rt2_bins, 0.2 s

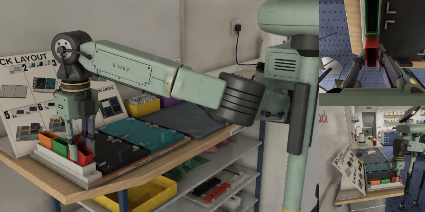R 472 512 75, 3 1 -100, 1 -100 -1, 25. Base. Camera -168 905 403, 66 -69 -29, -73 -69 -2

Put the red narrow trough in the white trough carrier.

0 127 128 129 128 127 128 171 128 128 128
